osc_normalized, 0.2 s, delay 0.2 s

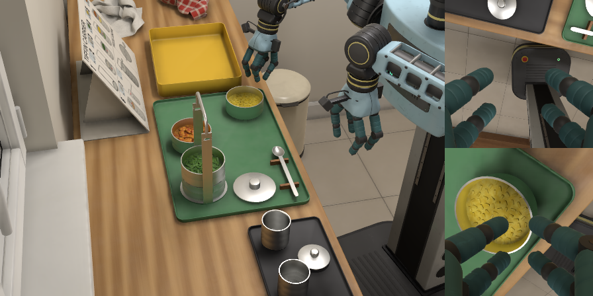R 316 -388 107, 23 8 -97, -92 -31 -25, 17, tips 18 -16 131, 19 16 131, -19 16 131, -19 -16 131. L 375 165 304, 0 0 -100, 0 -100 0, 43, tips 19 30 131, 19 -30 131, -19 -30 131, -19 30 131. Base. Camera 1036 994 1151, -31 -70 -65, -91 40 0

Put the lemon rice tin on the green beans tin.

[-0.003, 0.007, -0.107, 0.000, 0.000, 0.000, 0.71, 0.000, 0.000, 0.000, 0.000, 0.000, 0.000, 0.000, 0.000, 0.000, 0.000, 0.000, 0.000, 0.000, 0.000, 0.000, 0.000, 0.000, 0.000, 0.22, 0.000, 0.000, 0.000, 0.000, 0.000, 0.000, 0.000, 0.000, 0.000, 0.000, 0.000, 0.000, 0.000, 0.000, 0.000]
